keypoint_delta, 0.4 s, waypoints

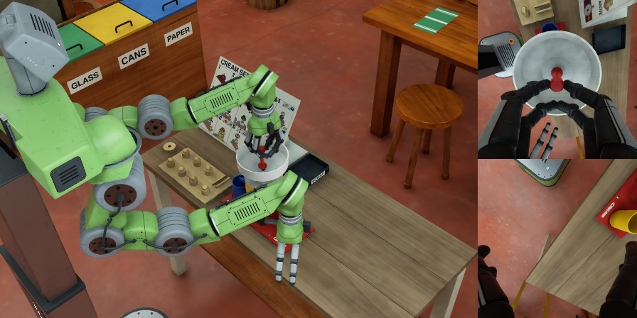R 54 1254 968, 0 100 0, 21 0 98, 126, tips 18 -100 127, 18 102 129, -18 102 129, -18 -102 128. L -3 1130 1256, -1 100 0, 89 1 45, 16, tips 18 15 147, 18 -18 146, -18 -6 143, -18 6 143. Base. Camera 2174, -5 68 74, 100 7 0

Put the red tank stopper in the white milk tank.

R500500500500500500500500500t500499499i500500500m500500500r500501500 L500508500488501493514501506t500494498i499509497m500498501r500503501 B500500500
